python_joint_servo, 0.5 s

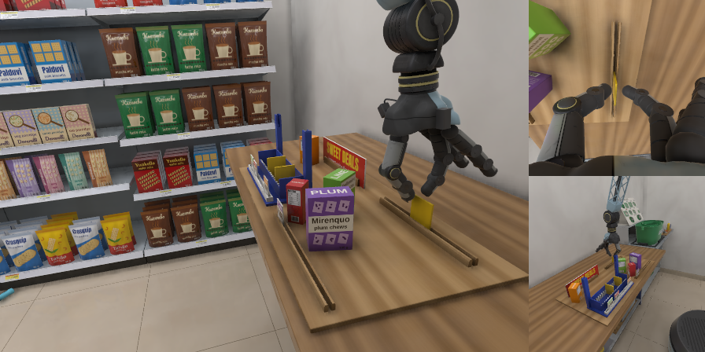R joints -1 80 -12 79 25 19 -8, 791 -111 889, 7 -7 -100, 95 -29 9, 17, tips 0 -21 176, 30 125 157, 0 19 178, -30 125 157. Torso joints 877. Camera 303 -426 1126, 44 83 -36, 87 -49 -7
arm.servo_j([-0.012, 1.388, -0.210, 1.371, 0.439, 0.339, -0.137])
arm.gripper.move(0.017)
arm.move_thumb(0.000, -0.021, 0.176)
arm.move_index(0.030, 0.125, 0.157)
arm.move_middle(0.000, 0.019, 0.178)
arm.move_ring(-0.030, 0.125, 0.157)
torso.move(0.877)

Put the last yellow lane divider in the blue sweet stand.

arm.servo_j([-0.008, 1.418, -0.206, 1.345, 0.439, 0.333, -0.134])
arm.gripper.move(0.019)
arm.move_index(0.030, 0.124, 0.157)
arm.move_middle(0.000, 0.020, 0.179)
